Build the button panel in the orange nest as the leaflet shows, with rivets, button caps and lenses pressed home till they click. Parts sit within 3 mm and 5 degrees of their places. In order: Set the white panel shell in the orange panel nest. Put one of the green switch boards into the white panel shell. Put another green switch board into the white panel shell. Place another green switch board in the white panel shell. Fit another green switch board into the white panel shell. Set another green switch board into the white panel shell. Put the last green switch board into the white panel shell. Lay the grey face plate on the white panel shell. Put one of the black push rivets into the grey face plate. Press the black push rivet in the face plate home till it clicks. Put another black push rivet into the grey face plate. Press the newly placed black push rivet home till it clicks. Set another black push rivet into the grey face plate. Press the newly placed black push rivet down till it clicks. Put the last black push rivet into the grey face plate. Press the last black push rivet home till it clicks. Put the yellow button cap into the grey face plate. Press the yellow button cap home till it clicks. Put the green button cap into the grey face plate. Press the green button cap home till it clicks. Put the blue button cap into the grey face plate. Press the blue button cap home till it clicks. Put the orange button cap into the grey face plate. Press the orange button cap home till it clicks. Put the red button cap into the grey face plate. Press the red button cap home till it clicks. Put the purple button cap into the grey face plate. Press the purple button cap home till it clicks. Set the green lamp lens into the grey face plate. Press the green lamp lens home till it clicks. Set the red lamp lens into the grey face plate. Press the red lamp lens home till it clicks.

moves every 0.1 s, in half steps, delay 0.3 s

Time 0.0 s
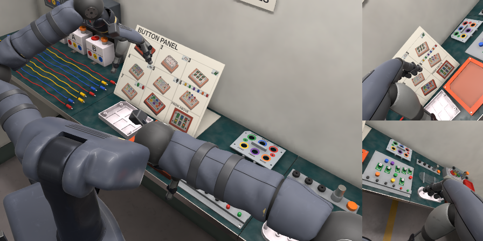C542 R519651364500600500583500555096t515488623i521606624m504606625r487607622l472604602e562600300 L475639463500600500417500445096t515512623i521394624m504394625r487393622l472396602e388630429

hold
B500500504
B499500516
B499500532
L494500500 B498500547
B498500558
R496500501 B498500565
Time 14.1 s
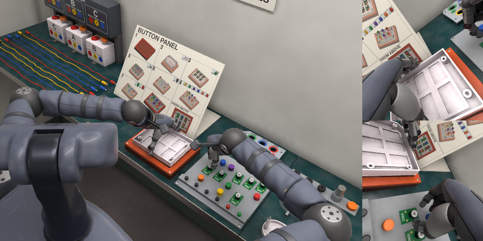C542 R542708433500600500486500599014t515527624i515567625m506543574r490540566l478539560e587652340 L502708453509600500437505422096t516523617i521383618m504384620r487384617l472395602e401661438

L496506499498500506500t496495501
L500510500500500508500i500510504
L500510500500500508500t495496501i499511505
L500506500t495495501i499512505
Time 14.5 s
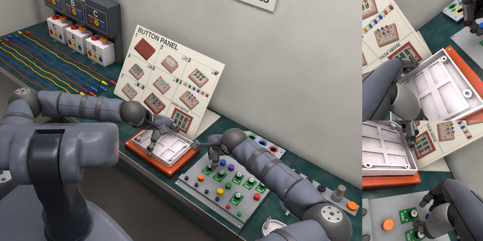C542 R542708433500600500486500599014t515527624i515567625m506543574r490540566l478539560e587652340 L501709452508600500438505422096t516523617i521383619m504384620r488384617l472395602e400662438

L500502500
Lt495496501i500511504m500506501
Lt495497500i500510504m500505501
Lt495498500
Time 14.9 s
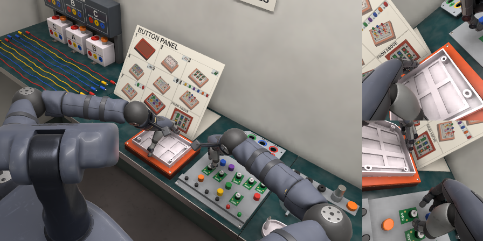C542 R542708433500600500486500599014t515527624i515567625m506543574r490540566l478539560e587652340 L501710452503600499438502422096t516522617i521383618m504384620r488384617l472395602e403662439

Lt495495501i499511504m501506501
R499502502 Lt498495502i500509504m500505501r500505502
R499514504500508500500 Lt499498501i500503502m500502501r500502501
R497528503500516500500t500504500i500497500 Lt499501500i500499500m500499500r500499499l500499499
R497530503500512500500t500505500i500496500 L500500500t503502498i500498498m500498498r500498498l500498498
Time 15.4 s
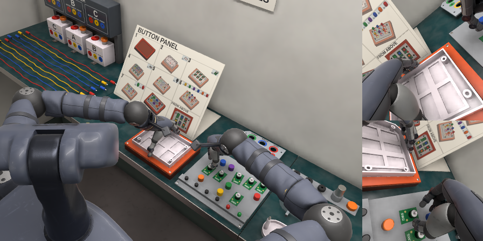C542 R542708433500600500486500599014t515527624i515567625m506543574r490540566l478539560e587652340 L501711452503600499438502422096t516523617i521383618m504384620r488384617l472395602e403662439

R499524502i500496500 Lt504504497i500498497m500497497r500497498l500496497
R502516501t500499500i500499500 L500494500t499504497i500497497m500496497r500496497l500495497
Rt500503499i500496499m500500499r500500498l501500499 L500486500t497509492i500491492m500491493r500491493l499488490
R501502498m500500497r500500497l501500497 L500474500t497506495i500493494m500493494
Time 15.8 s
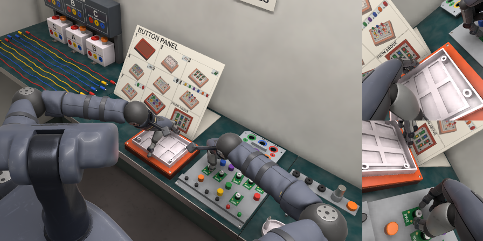C542 R542714434500600500494500600008t515530624i515564625m506543574r490540566l478539560e587654342 L501711452503600499437501422096t517525616i522381617m504382619r488382615l472394600e403662439

Rr500500497 L498470501500504500500i500496497m500496496
Rm500500497r500500497l500500497 L490472508501516498500i499500500
Rm500500497 L479476517503528497500l499496496
Rr500501498l500501498 L464482528503534495500e440490484
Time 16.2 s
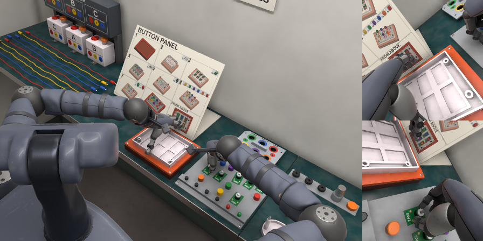C542 R542715434500600500494500600006t515532624i515562625m506543572r490540564l479539558e587655342 L501707453503600499437502422096t516533609i522373610m504373612r488373608l472384593e403660439

L454488536502536494500l499496496
Rm500500499 L446494542502536494500l499496496
L443496545503536495500
L443496545503536497500
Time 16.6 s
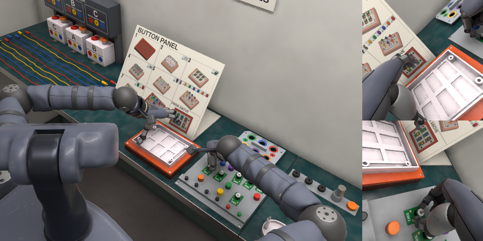C542 R542715434500600500494500600006t515532624i515562625m506544569r490541562l479540555e587655342 L495702457506600500422505438096t516533610i521374610m504373612r488372608l471381591e394658437

L443498545503538497500
L443498545503538495500
L443498545503536495500
L445498546503536497500
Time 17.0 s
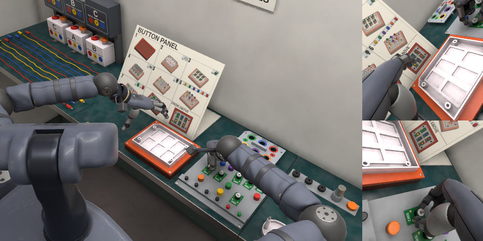C542 R542715434500600500494500600006t515532624i515562625m506544568r490541561l479540555e587655342 L483701467509600500408509462096t516533610i521374610m504373612r488372608l470378587e382659432

L447498544503538497500
L454498536503538495500
L461498529503538495500e520502511
L469498525503538495500
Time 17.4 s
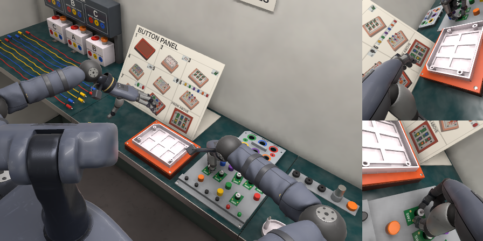C542 R542715434500600500494500600006t515532624i515562625m506544568r490541561l479540555e587655342 L470701477513599499401513489096t516533610i521374610m504373612r488372608l470378587e378661430

L479498519503534497500
L489500510501520498500
L498500501500508500500
hold
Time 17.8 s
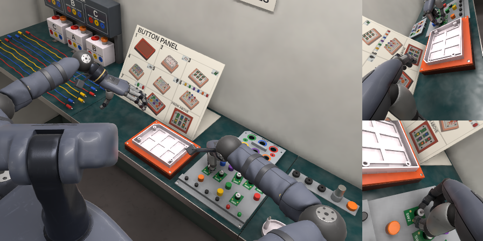C542 R542715434500600500494500600006t515532624i515562625m506544568r490541561l479540555e587655342 L462700484517598497403517517096t516533610i521374610m504373612r488372608l470378587e382663431

hold
R500488500
R498472501e501478498
R490452508501500498500
